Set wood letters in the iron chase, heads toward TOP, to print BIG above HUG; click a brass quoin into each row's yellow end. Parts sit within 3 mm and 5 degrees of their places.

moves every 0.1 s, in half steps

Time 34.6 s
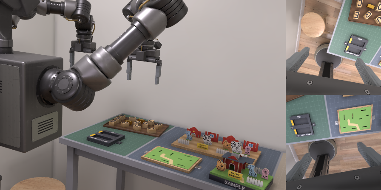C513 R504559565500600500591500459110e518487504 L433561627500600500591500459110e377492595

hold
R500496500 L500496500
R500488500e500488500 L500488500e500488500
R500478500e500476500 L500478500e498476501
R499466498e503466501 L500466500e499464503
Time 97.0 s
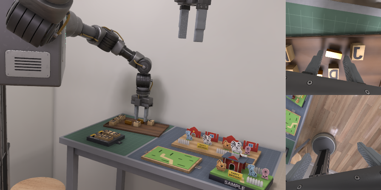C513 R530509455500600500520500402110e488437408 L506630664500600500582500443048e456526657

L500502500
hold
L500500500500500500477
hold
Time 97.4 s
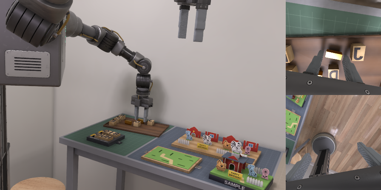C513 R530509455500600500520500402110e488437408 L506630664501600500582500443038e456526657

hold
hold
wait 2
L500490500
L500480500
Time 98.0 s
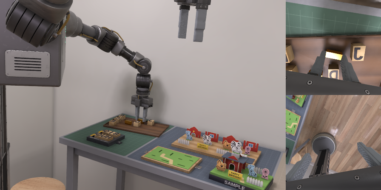C513 R530509455500600500520500402110e488437408 L506630664501600500582500443035e456526657

L500468500
L496464498500502500500
L490464490500508500500
L482470478500518500500
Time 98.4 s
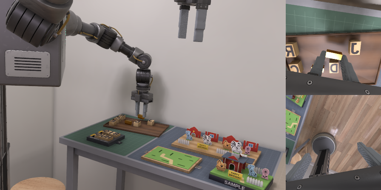C513 R530509455500600500520500402110e488437408 L506623663501600500581499441035e453522660

L463482457500534502500
L447490437500550502500
L428496414500568500500
L414498400498580500500e460488519
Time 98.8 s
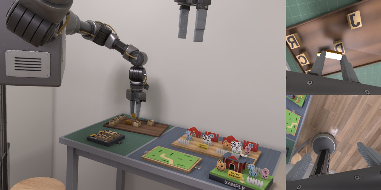C513 R530509455500600500520500402110e488437408 L496620651501600501557500418035e445519664

L408500394498584502500
L408500392500586502500
L408502392500586500500
L412502396498584500500
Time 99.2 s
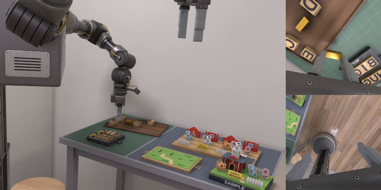C513 R530509455500600500520500402110e488437408 L477621629501600501499501400035e440519666

L422500406498574502500
L434502423500562502500e528516487
L453506445500544500500
L473510465500528500500
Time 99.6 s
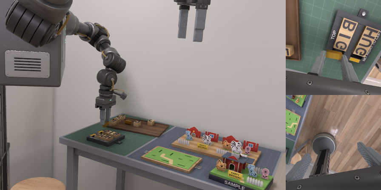C513 R530509455500600500520500402110e488438408 L463621613501600500456501410035e444523664

L486512484
L496512496
L500508500
L500504500
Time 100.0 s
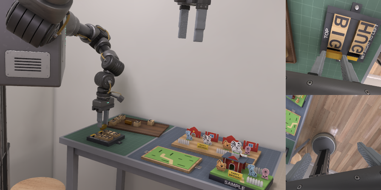C513 R530509455500600500520500402110e488438408 L462623611500600500451500413035e445525663

hold
L500500500
hold
hold
L500506500
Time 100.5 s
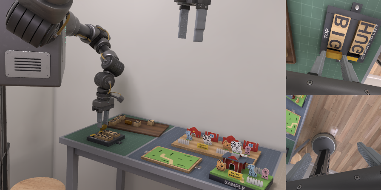C513 R530509455500600500520500402110e488438408 L462624611501600500451500413035e445525663

L500510500
L500514500
L500514500
L500514500
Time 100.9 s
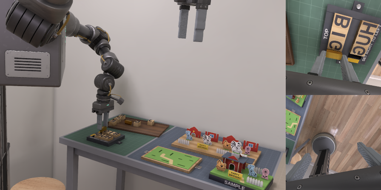C513 R530509455500600500520500402110e488438408 L462626611500600500451500413035e445527663

L500514500
L500514500
L500514500
L500514500
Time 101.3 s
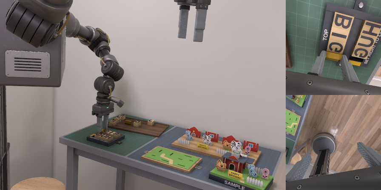C513 R530509455500600500520500402110e488438408 L462629611500600500451500413035e444529662

L500516500
L500516500
L500520500
L500520500
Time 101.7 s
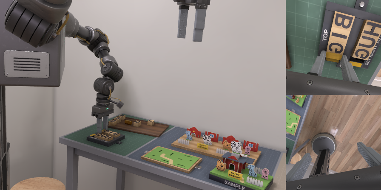C513 R530508454500600500520500402110e488437408 L461631611501600500451501413035e444529662

hold
hold
L500510500500500502508
L500504500
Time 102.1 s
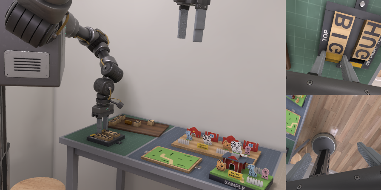C513 R530509454500600500520500402110e488438408 L462631611501600500451501413035e444530662

L500500500
L500496500
hold
hold
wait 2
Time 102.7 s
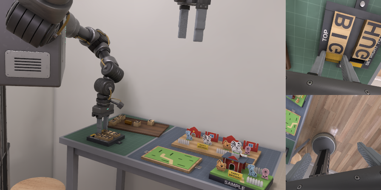C513 R530508455500600500520500402110e488438408 L461631611500600500451500413035e445530662

L500496500500500500512
hold
hold
hold
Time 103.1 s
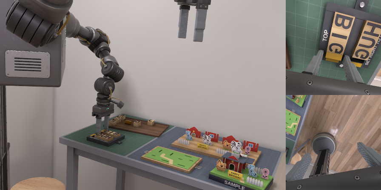C513 R530509455500600500520500402110e488437408 L462630611500600500451500413047e444529662

hold
L500488500
L500476502500502500500
L504468508500508500500
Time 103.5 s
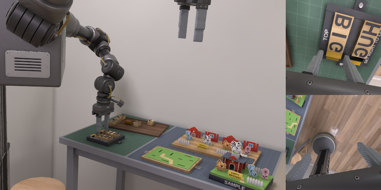C513 R530509455500600500520500402110e488438408 L462628612500600500451500413047e444528662

L512466516500518500493
L523472535500536500500
L535482553500554500500e480466516
L544494569500572500500e480468514
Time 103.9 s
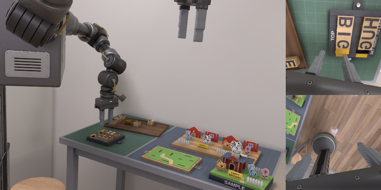C513 R530509455500600500520500402110e488438408 L466622618500600500432500427040e441522665

L552498581500586500500
L556500587500592500500
L558500587500592500500
L558500587502592500500
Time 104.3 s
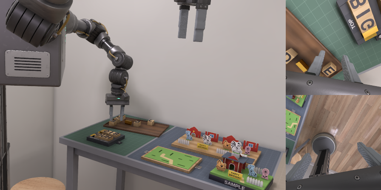C513 R530509455500600500520500402110e488437408 L477622635500600499402500480040e438518667

L556498585502590498500
L550498575502582498500e516486496
L541500563500568500500e520486494
L529506543500548500500
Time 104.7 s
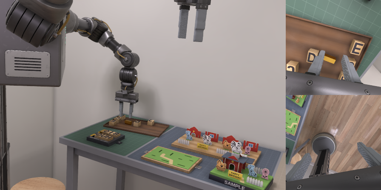C513 R530509455500600500520500402110e488437408 L487622651500600500407500537040e442515666

L517510528502530500500
L508512512502514498500
L502508504
L498504500500500500500
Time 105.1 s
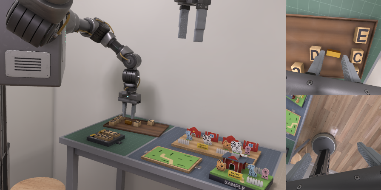C513 R530509455500600500520500402110e488437408 L490624654500600500413500549040e443516665

hold
hold
hold
L500508500
L498516500
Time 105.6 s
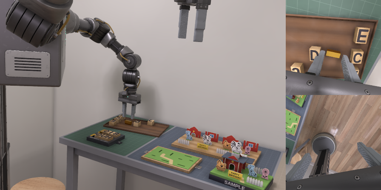C513 R530509455500600500520500402110e488437408 L490625654500600500413500549040e444516665

L498518500
L500514500
L500512500
L500512500
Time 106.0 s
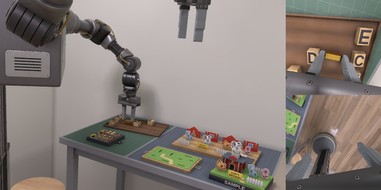C513 R530509455500600500520500402110e488437408 L490628655500600500413500549040e445518664

L500512500
L500510498
hold
hold
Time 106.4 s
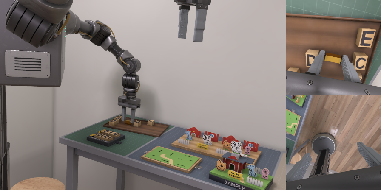C513 R530509455500600500520500402110e488437408 L490630654500600500413500549040e445519664

hold
L500500500500500500484
hold
L500500500
hold
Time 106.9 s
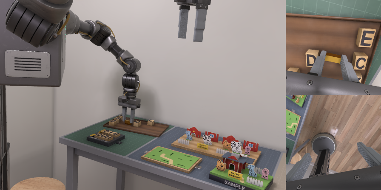C513 R530509455500600500520500402110e488437408 L490630654500600500413500549035e445519664

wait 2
L500490500
L500480500
L500470500
L498464498500502500500
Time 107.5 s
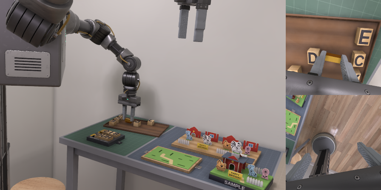C513 R530509455500600500520500402110e488437408 L490627654500600500413500549035e444517665

L492464490500508500500
L484470478500518500500
L473480453500538500500
L457490433500554500500e492488504
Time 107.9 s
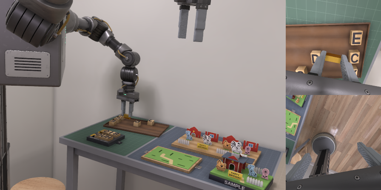C513 R530509455500600500520500402110e488437408 L487621650500600500420500560035e441514666

L442496409500572500500
L432500392500584500500
L428502386500590502500
L430500388500590502500
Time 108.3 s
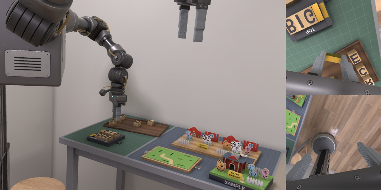C513 R530509455500600500520500402110e488437408 L474621629501600501466500594035e441514666

L430500388500590502500
L430500388498590500500e559526469
L438500401498578500500
L448500417500566502500
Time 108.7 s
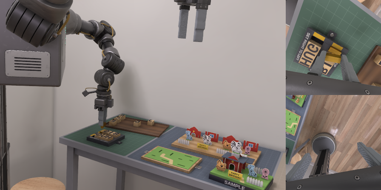C513 R530509455500600500520500402110e488437408 L460621607501600500527500596035e453520660

L463506441500546502500
L477512463500528500500
L488512484500512500500
L496510496e494518502
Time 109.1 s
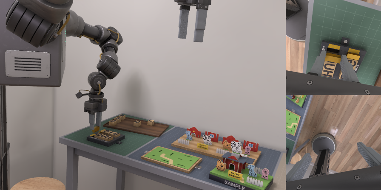C513 R530509455500600500520500402110e488437408 L454622598500600500549499587035e461526654

L500508502e484516508
Le484514508
L500502500
hold
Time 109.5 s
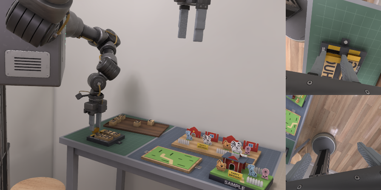C513 R530508455500600500520500402110e488437408 L454624599500600500549500587035e458529655

hold
hold
hold
L498504500
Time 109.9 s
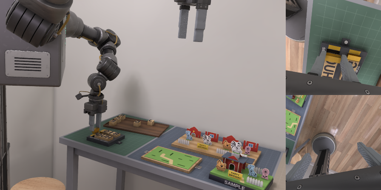C513 R530509455500600500520500402110e488437408 L454624599500600500549500587035e458529655

L498510502
L500514502
L500514500
L500514500
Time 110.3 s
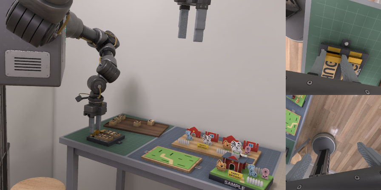C513 R530509455500600500520500402110e488437408 L454626599500600500549500587035e457530655

L500514500
L500514500
L500514500
L500516500
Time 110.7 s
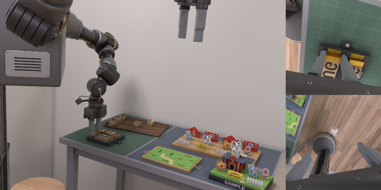C513 R530509455500600500520500402110e488437408 L454630599500600500549500587035e456532655

L500516500
L500516500
L500520500
L500520500
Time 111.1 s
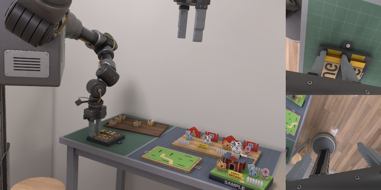C513 R530509454500600500520500402110e488437408 L454631599501600501549499587035e455533655

hold
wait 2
L498508500500502500508
L498502500
L498498500
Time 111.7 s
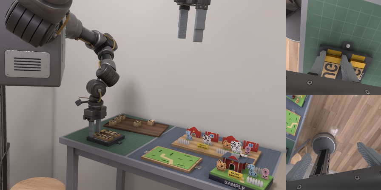C513 R530509455500600500520500402110e488438408 L454631599501600500549499587035e455534655

L498496500
hold
hold
L500496500500500502512
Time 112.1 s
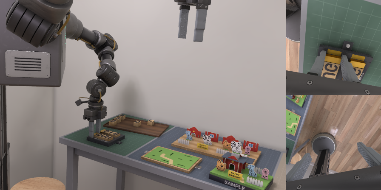C513 R530509455500600500520500402110e488437408 L454631599501600500549499587035e455534655

hold
L500498500500500500500
hold
L500494500
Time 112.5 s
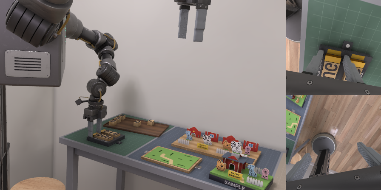C513 R530509455500600500520500402110e488437408 L454630599500600500549500587047e455533655

L500482500
L502466500
L502452502e518462500
L506436502
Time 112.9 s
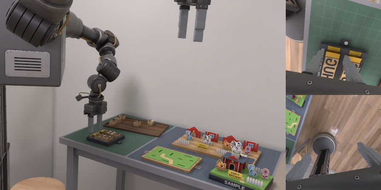C513 R530509455500600500520500402110e488437408 L454624599500600500549500587047e457529655

L512426504
L516428508500500500522
L520438510
L520454510
